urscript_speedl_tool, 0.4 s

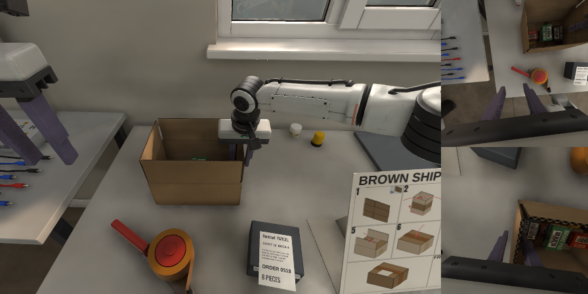R 59 467 435, 0 98 18, -100 0 0, 35. L -279 238 236, 0 100 0, 100 0 2, 49. Base. Head 0 43. Camera 575, 0 68 73, 100 0 0

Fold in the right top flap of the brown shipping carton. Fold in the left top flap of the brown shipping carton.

speedl(in_tool([-0.009, 0.001, -0.044, 0.00, 0.00, 0.00]), a=5) # right
rq_move(185) # right
speedl(in_tool([0.000, 0.000, 0.000, 0.00, 0.00, 0.00]), a=5) # left
rq_move(158) # left
set_base([0.000, 0.000, 0.000])
set_head([0.00, 0.00])
